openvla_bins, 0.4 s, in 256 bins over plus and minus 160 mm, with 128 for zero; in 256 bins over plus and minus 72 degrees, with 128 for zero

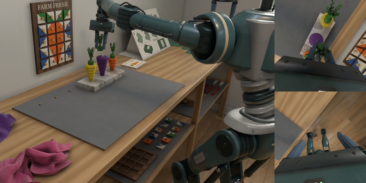R 425 -375 1405, -6 91 42, 91 -12 40, 110. L -179 -218 1359, -12 98 17, -97 -15 17, 26. Base. Camera 1366, 6 -91 -42

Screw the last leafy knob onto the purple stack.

128 128 128 128 128 128 255 128 130 130 128 126 127 0 128 128 128
